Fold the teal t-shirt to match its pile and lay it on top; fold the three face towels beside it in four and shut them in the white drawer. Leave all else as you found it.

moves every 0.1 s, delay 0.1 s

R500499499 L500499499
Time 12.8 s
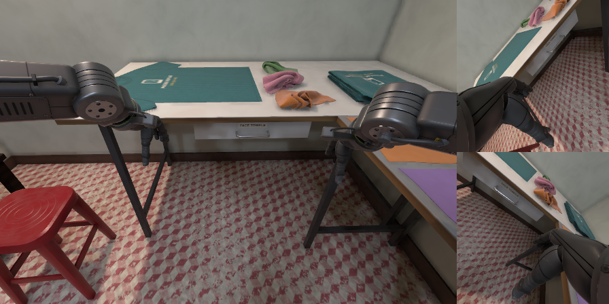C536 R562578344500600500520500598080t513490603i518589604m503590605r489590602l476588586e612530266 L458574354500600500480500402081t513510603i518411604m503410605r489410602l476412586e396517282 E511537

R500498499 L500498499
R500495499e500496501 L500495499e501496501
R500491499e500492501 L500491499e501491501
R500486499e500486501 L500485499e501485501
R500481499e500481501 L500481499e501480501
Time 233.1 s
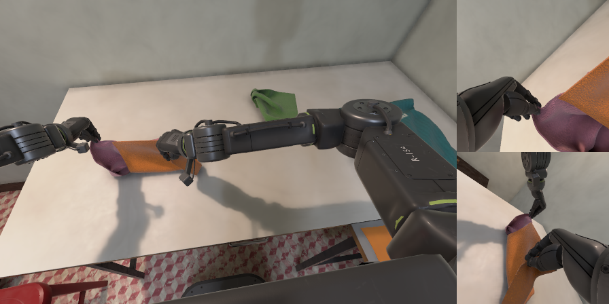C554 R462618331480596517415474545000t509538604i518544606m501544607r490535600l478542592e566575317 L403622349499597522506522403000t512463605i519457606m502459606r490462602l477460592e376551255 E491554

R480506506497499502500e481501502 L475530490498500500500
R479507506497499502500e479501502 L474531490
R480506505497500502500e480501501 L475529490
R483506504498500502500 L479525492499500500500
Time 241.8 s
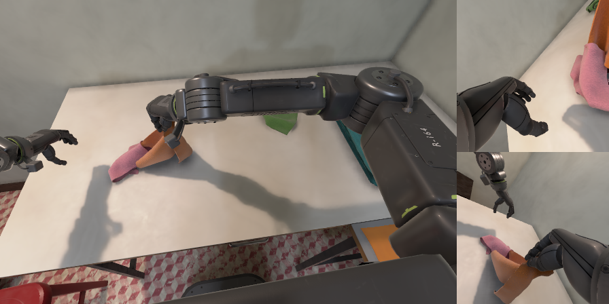C554 R463595338478596515421473556000t509538604i518544606m501544607r490535600l478541591e567560320 L387622339502598518487518403051t513493604i518429606m504429605r490428602l477427592e373547244 E491554

R527466504502510502500 L519474479503520499500e496512471
R528467505502511502500 L520475478503521499500e498511474
R529468505502511502500 L520476477503521499500
R530469506502511502500 L521478478503521498500
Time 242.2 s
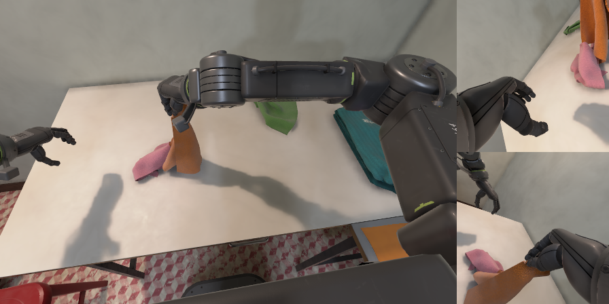C554 R471583340478595520429470564000t510538604i518544606m501544607r490535600l477541591e574555319 L392613332507598520466521408051t513493604i518429606m504429605r490428602l477427592e372550234 E491554

R530471505502512502500 L521480478503520498500
R531472506502512502500 L520484480502518498500
R531473506502512502500e519484492 L519487482502516498500
R531474507503512502500e519478491 L520489484502515498500
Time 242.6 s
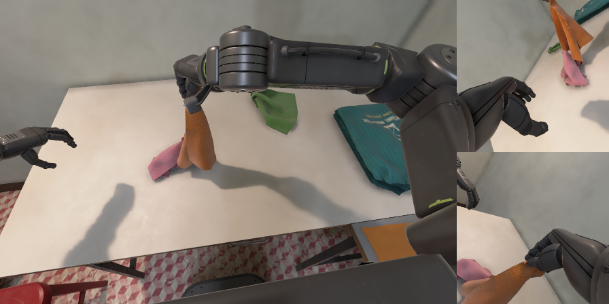C554 R481573342478594525439467572000t510538604i518544606m501544607r490535600l477541591e580550317 L399606326513597521446525419051t513493604i518429606m504429605r490428602l477427592e372552227 E491554

R532476507503513501500e519470489 L520490485502514498500
R533477508503514501500e520463486 L521491486502514498500
R534477509502515501500e520463484 L522492486502513498500
R535477510502515501500e519464482 L523492487502513498500
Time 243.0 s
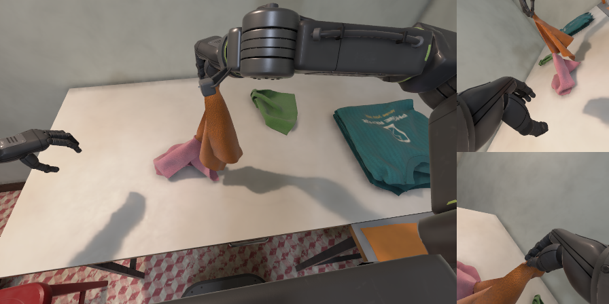C554 R491565345481593531451464579000t510538604i518544606m501544607r490535600l477541591e587542314 L405604321519596521434528430051t513493604i518429606m504429605r490428602l477427592e372552225 E491554

R536478510503515501500e518466480 L524493487502512497500
R537479510503516501500e517467479 L524495488501511497500
R536481510503516501500e515470479 L525496489501511497500
R531484508502514501500e511474482 L522497491501509498500
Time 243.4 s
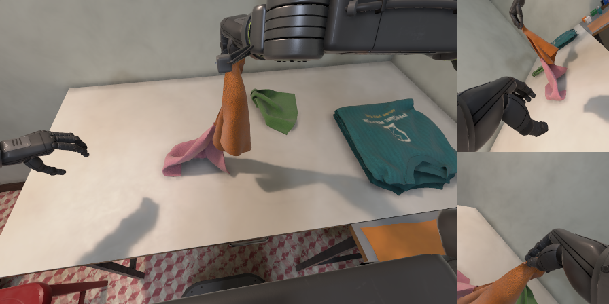C554 R503557349486592537466460585000t510538604i518544606m501544607r490535600l477541591e594530307 L413601316524595520426531441051t513493604i518429606m504429605r490428602l477427592e372553224 E491554

R525488507502511501500e507479485 L517498493501507498500
R516493504501507500500 L511498495501504499500
R508496501501504500500
hold
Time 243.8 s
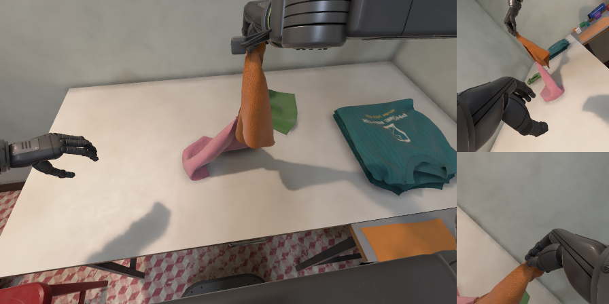C554 R512553352490591541478458588000t510538604i518544606m501543607r490535600l477541591e597522301 L419601314528594518421534448051t513493604i518429606m504429605r490428602l477427592e372552225 E491554

R501499499
hold
hold
hold
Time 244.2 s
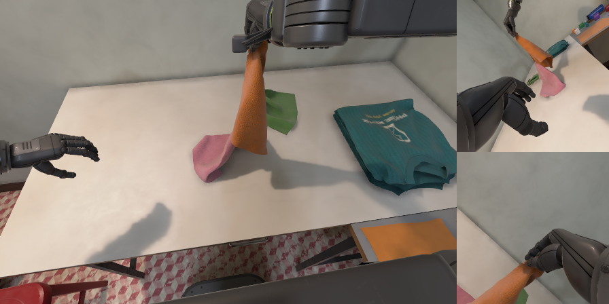C554 R513553352490591541480458588000t510538604i518544606m501543607r490535600l477541591e597522301 L420601314528594519421534449051t513493604i518429606m504429605r490428602l477427592e372552225 E491554

hold
hold
hold
R501499499
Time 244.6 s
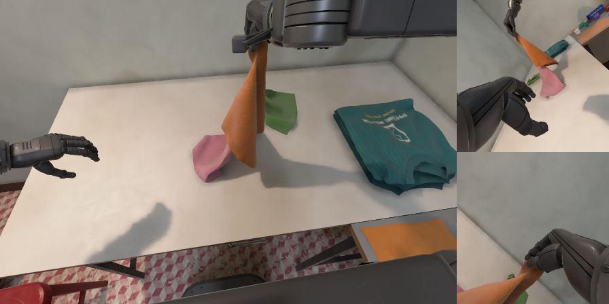C554 R513553352490591541479458588000t510538604i518544606m501543607r490535600l477541591e597522301 L419601314528594519421534449051t513493604i518429606m504429605r490428602l477427592e372552225 E491554

hold
hold
hold
hold
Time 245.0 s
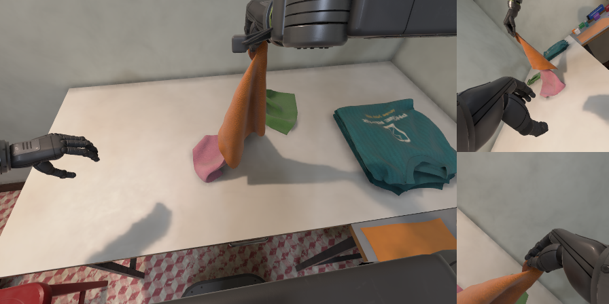C554 R513553352490591541479458588000t510538604i518544606m501543607r490535600l477541591e597522301 L419601314528594519421534449051t513493604i518429606m504429605r490428602l477427592e372552225 E491554

hold
hold
hold
hold
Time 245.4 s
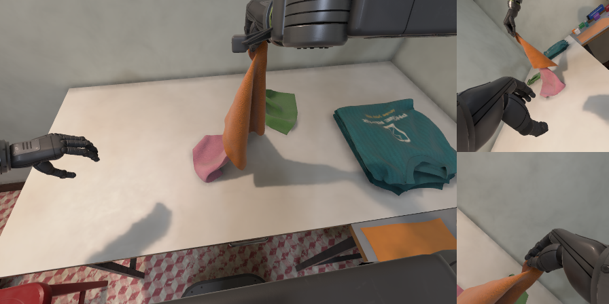C554 R513553352490591541479458588000t510538604i518544606m501543607r490535600l477541591e597522301 L419601314528594519421534449051t513493604i518429606m504429605r490428602l477427592e372552225 E491554

hold
R500494500502500500500e499496499 L502499499
R500488500504500501500e499491496 L503498498501500499500
R499480502507499502500e499486493 L504497497502500497500
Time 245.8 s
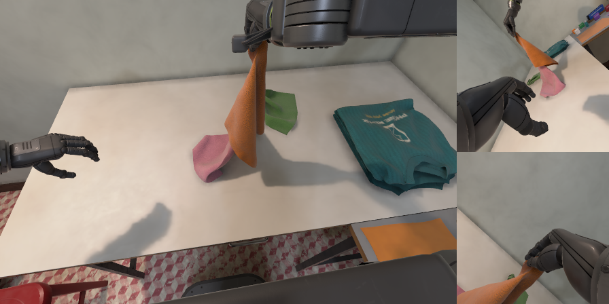C554 R512553352490590542479457588000t510538604i518544606m501543607r490535600l477541591e597522301 L420601314528594519421534449051t513493604i518429606m504429605r490428602l477427592e372552225 E491554

R498474502509499502500e500487493 L504495496502500496500
R497469503511498503500e500490494 L505495496503500496500
R497468503511498503500 L505495497503500496500
R497467504511498503500 L505495497503500496500
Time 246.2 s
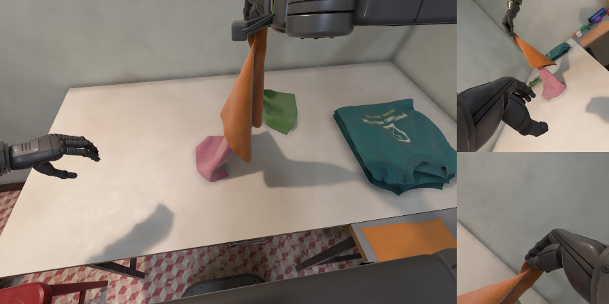C554 R511545354488586550479449583000t510538604i518544606m501543607r490535600l477541591e597517299 L421600313532593521422538449051t513493604i518429606m504429605r490428602l477427592e372553224 E491554

R498468504511499503500 L506495496503500496500
R498468504512499503500 L506494496503500496500
R498468503512499503500 L506494496503500496500
R497467503512498503500e499495497 L505494496502500496500
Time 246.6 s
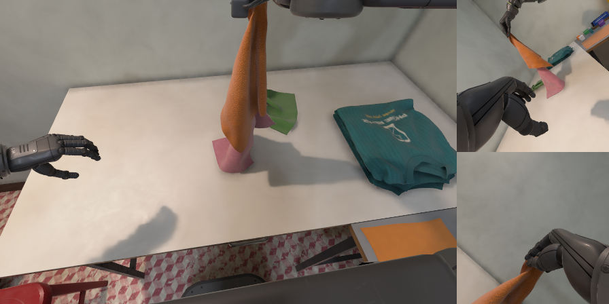C554 R510534356484579560480438576000t510538604i518544606m501543607r490535600l477541591e597516298 L423598312536590524424543451051t513493604i518429606m504429605r490428602l477427592e372554222 E491554

R497467504511498503500e499495497 L505495496502500496500
R497468504511498504500e499496498 L506495496503500496500
R497468504511498504500e498497499 L506495496503500496500
R498468503512498504500e498498500 L506495496503500496500
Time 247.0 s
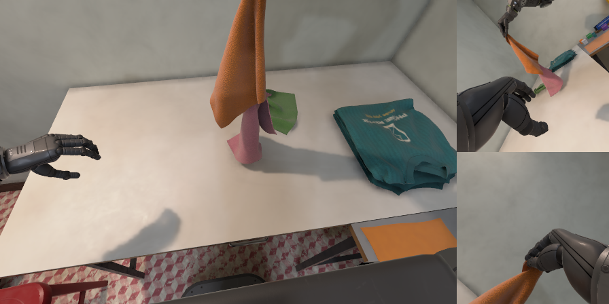C554 R509522358480570569480428567000t510538604i518544606m501543607r490535600l477541591e597514297 L424596312540588526427548452051t513493604i518429606m504429605r490428602l477427592e372554220 E491554

R498468504512499503500e498498501 L506494496503500495500
R498468504512499503500e497501503 L505494496503500495500
R497470504511499504500 L505495497503500496500
R498474503509498503500 L505496497502500497500
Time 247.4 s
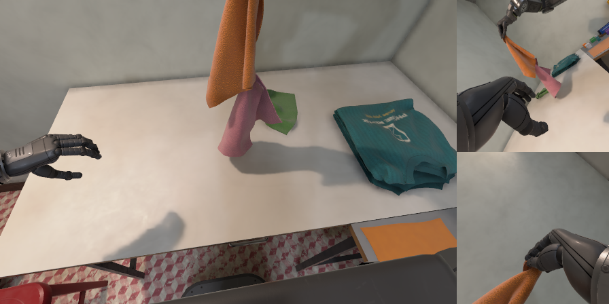C554 R507512360477559577482419556000t510538604i518543606m501543607r490535600l477541591e596513297 L426594311545584529429554454051t513493604i518429606m504429605r490428602l477427592e373555219 E491554

R498479502507499503500 L504497497502500498500
R500487501505499502500 L503497498501500498500
L502498498
hold
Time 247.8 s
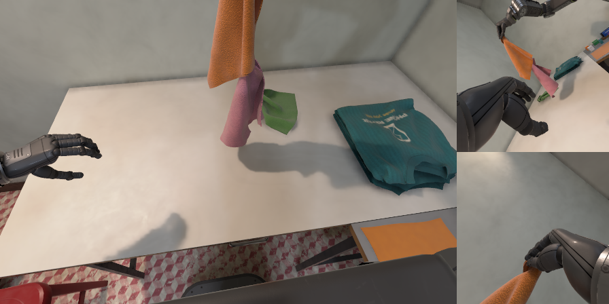C554 R506504361474551582484414549000t510538604i518543606m501543607r490535600l477541591e595513298 L427593310548582531431557455051t513493604i518429606m504429605r490428602l477427592e373556218 E491554

hold
hold
hold
hold
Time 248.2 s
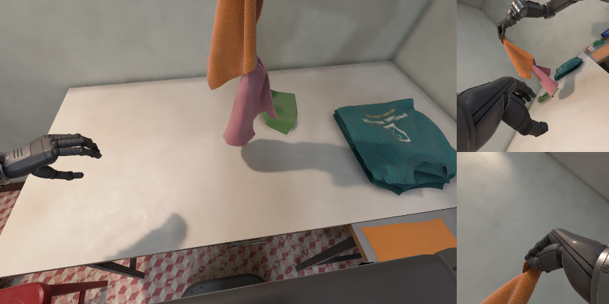C554 R506503361473550582484413548000t510538604i518543606m501543607r490535600l477541591e595514298 L427593310548582531431557455051t513493604i518429606m504429605r490428602l477427592e373556218 E491554

R502499498
hold
hold
hold
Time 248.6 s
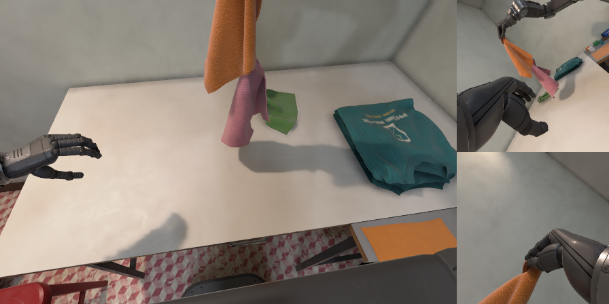C554 R506503361473550582484413548000t510538604i518543606m501543607r490535600l477541591e595514298 L427593310548582531431557455051t513493604i518429606m504429605r490428602l477427592e373556218 E491554

hold
hold
hold
hold
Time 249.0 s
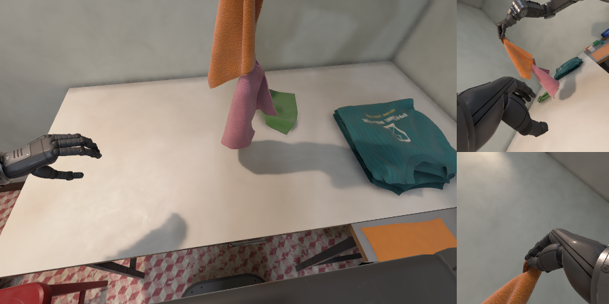C554 R506503361473550582484413548000t510538604i518543606m501543607r490535600l477541591e596514298 L427593310548582531431557455051t513493604i518429606m504429605r490428602l477427592e373556218 E491554

hold
hold
hold
hold
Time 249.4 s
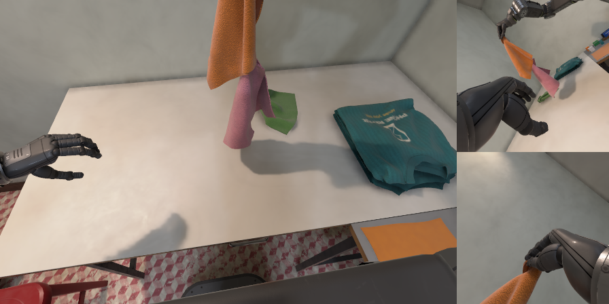C554 R506503361473550582484413548000t510538604i518543606m501543607r490535600l477541591e596514298 L427593310548582531431557455051t513493604i518429606m504429605r490428602l477427592e373556218 E491554

hold
hold
hold
hold
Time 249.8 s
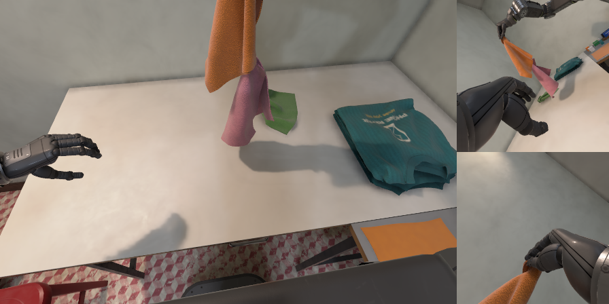C554 R506503361473550582484413548000t510538604i518543606m501543607r490535600l477541591e596514298 L427593310548582531431557455051t513493604i518429606m504429605r490428602l477427592e373556218 E491554

hold
hold
hold
hold
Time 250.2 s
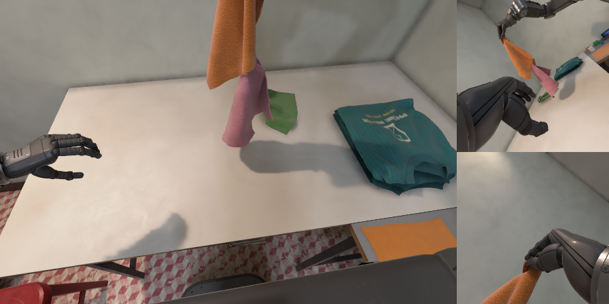C554 R506503361473550582484413548000t510538604i518543606m501543607r490535600l477541591e596514298 L427593310548582531431557455051t513493604i518429606m504429605r490428602l477427592e373556218 E491554

hold
hold
hold
hold
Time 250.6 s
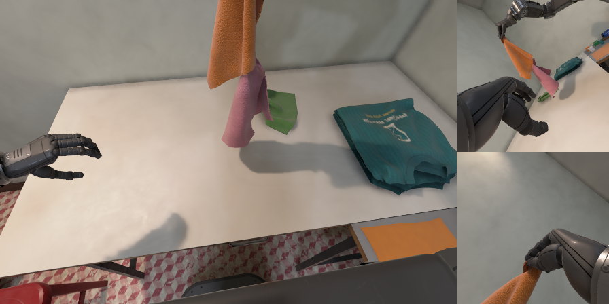C554 R506503361473550582484413548000t510538604i518543606m501543607r490535600l477541591e596514298 L427593310548582531431557455051t513493604i518429606m504429605r490428602l477427592e373556218 E491554

hold
hold
hold
hold
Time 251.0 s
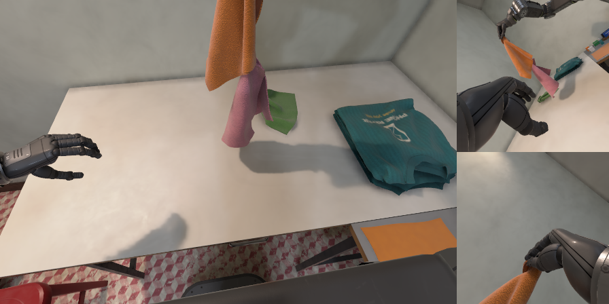C554 R506503361473550582484413548000t510538604i518543606m501543607r490535600l477541591e596514298 L427593310548582531431557455051t513493604i518429606m504429605r490428602l477427592e373556218 E491554

L510499500500500502500
L520499502501500503500
L534499504501499505500
L544499505502498507500
